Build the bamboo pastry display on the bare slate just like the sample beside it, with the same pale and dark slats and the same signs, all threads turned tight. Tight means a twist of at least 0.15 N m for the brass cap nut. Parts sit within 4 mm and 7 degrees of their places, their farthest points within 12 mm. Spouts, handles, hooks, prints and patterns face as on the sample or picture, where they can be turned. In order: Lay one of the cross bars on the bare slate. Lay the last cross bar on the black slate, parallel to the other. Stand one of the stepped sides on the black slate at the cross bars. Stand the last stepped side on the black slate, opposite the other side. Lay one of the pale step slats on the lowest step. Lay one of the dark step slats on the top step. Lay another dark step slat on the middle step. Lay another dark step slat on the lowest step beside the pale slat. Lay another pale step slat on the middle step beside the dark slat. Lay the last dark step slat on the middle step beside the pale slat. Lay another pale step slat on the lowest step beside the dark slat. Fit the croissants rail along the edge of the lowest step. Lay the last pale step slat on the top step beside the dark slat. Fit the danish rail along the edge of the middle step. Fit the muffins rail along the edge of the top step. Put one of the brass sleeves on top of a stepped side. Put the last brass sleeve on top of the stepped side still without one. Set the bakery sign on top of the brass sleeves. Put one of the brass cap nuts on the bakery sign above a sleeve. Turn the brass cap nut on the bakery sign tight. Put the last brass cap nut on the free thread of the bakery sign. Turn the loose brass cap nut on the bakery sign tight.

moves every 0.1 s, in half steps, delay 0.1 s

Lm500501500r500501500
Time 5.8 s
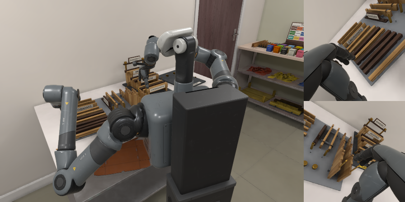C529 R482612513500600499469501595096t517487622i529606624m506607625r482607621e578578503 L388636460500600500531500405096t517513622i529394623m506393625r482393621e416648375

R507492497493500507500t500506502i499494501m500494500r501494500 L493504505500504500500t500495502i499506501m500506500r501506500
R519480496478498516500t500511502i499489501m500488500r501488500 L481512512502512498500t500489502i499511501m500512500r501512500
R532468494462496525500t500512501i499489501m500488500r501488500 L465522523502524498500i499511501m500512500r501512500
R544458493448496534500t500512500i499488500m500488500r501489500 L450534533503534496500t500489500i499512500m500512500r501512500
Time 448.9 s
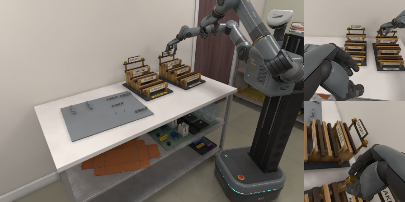C529 R538616677497600499401497513017t516529623i525562625m506562624r486543557e653564664 L575549535535585540585490448030t517476623i526430625m506430624r485430621e624566451

B500499486
R497500495 L499500494
hold
hold
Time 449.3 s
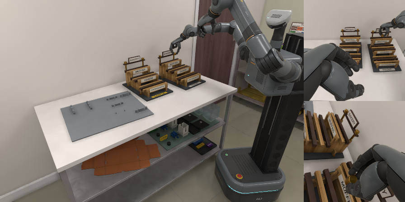C529 R545616685497600499402497518017t516529623i525562625m506562624r486543557e659564666 L574549541537585538582490443030t517476623i526430625m506430624r485430621e619566454

L502500500
hold
R500500502
hold
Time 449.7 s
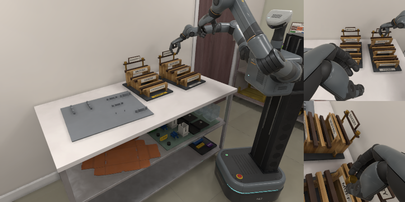C529 R544616684497600500402497518017t516529623i525562625m506562624r486543557e658564666 L574549540537585538582490444030t517476623i526430625m506430624r485430621e620566454

hold
hold
hold
R502484513 B500500500
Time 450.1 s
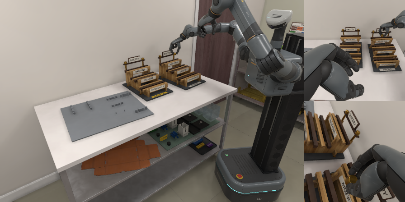C529 R544616684497600500402497518017t516529623i525562625m506562624r486543557e658564666 L574549540537585538582490444030t517476623i526430625m506430624r485430621e619566454

R502470531500502500500
R501464564500506500500
R505470595500508500500
R507482616500508500500
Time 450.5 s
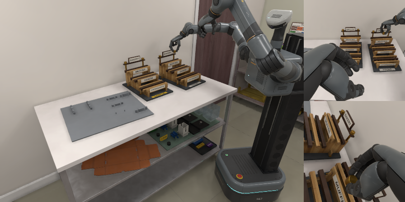C529 R544611691497600500402497519017t516529623i525562625m506562624r486543557e657567668 L574549540537585538582490443030t517476623i526430625m506430624r485430621e619566454

R507494624500508500500
R508510618500510500500
R505524603502508498500
R504538578502506498500
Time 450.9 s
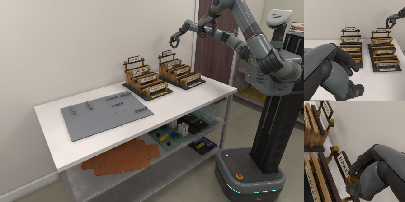C529 R546609716496600499403497525017t516529623i525562625m506562624r486543557e648585672 L574549541537585538582490444030t517476623i526430625m506430624r485430621e619566454

R502550551
R502546531
R501534515502502500500
R501518504t501510497m500496498
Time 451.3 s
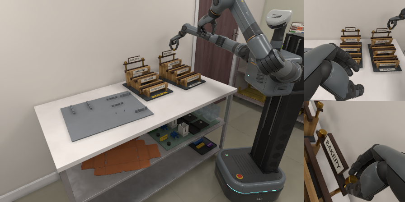C529 R546619728497600499404497527017t516529623i525562625m506562624r486543557e640592671 L574549540537585538582490444030t517476623i526430625m506430624r485430621e620566454

Rt500508498i500495498m500497499
hold
hold
Rt501508498
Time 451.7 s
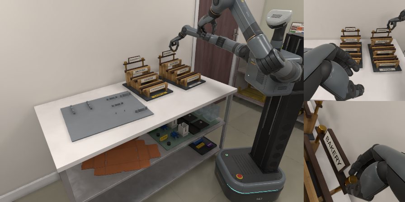C529 R546621729497600500404497527017t516528623i525562624m506562624r486543557e640593671 L574549540537585538582490444030t517476623i526430625m506430624r485430621e619566454

R500504500
R502508498
R502510498
R500510500
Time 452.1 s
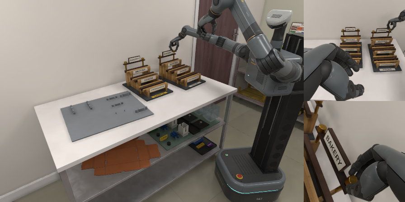C529 R546622729497600500404497528017t516528623i525561624m506562624r486543557e641593671 L574549540537585538582490444030t517476623i526430625m506430624r485430621e619566454

R500510500
R500510500502500500500
R500508498
hold
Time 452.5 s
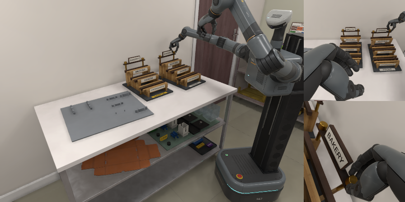C529 R546625729497600500404497528017t516528623i525561624m506562624r486543557e642594672 L574549540537585538582490444030t517476623i526430625m506430624r485430621e619566454

R500498500t502509498m500496498
R500498500t502510498i500494499m500495498
hold
hold
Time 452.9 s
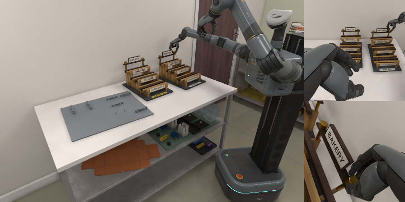C529 R546625729497600501404497528017t516529623i525562624m506562624r486543557e642594672 L574549540537585538582490443030t517476623i526430625m506430624r485430621e619566454

hold
hold
R500498498500532500500t502508498i500495498
R498498498500564502500m500496498
R498498498500576502500
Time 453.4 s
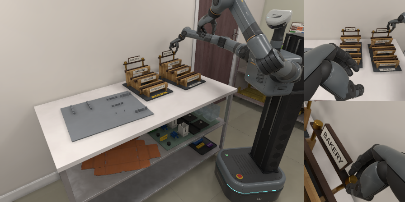C529 R546625729497600501410497543017t516529623i525562624m506562624r486543557e644593672 L574549540537585538582490444030t517476623i526430625m506430624r485430621e619566454

R496498497498578502500t502511497i500494498m500495498
R496498497500578502500t502514496i499492497m500493497
R498498500500578502500t503516495i499491497m500492497
R500500500500578500500t503517495i499491497m500492497
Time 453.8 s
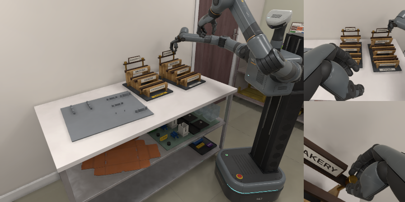C529 R546625729498600502448497585016t516529623i525562624m506562624r486543557e645593672 L574549540537585538582490443030t517476623i526430625m506430624r485430621e619566454

R500500500500574500500t502513497i499493498m500494498
R500500498500548498500t500504499i500498499m500498499
R501500496499514496500t500499500i500501500m500501500
R504500499498468498500t500499500i500501500m500502500
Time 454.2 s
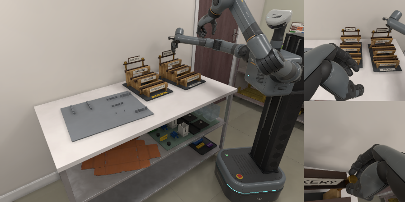C529 R546625729499600503487497599017t516529623i525562624m506563624r486543557e633598668 L574549540537585538582490444030t517476623i526430625m506430624r485430621e620566454

R506500501500430500500t500498500i500501500m500502500
R506498499500414500500t500497500i500502500m500502500e576464526
R502498498500410500500t500497500i500502500m500503500
R500498498500410500500t500498500
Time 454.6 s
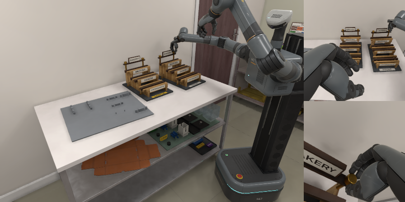C529 R547626729499600502442498582023t516526623i525566625m506565624r486543557e643594672 L575549540537585538582490443030t517476623i526430625m506430624r485430621e619566454

R500498500500412500500i500500499
R501494504500412502500
R501496504500418502500t501504500m500498500r500498510
R500502498500448500500t501505500i500502500m500496500
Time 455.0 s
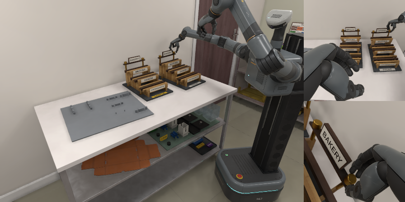C529 R547625729497600500404497530026t516525623i525567624m506567624r486542557e644593672 L574549540537585538582490444030t517476623i526430625m506430624r485430621e619566454

R499502496500488500500t501505500
R502498500500534498500t500504499i500499500m500499499
R502496500500568500500t501514496i499493499m500495498r500500499
R501500496500582500500t503526490i499487497m500489495r500500497
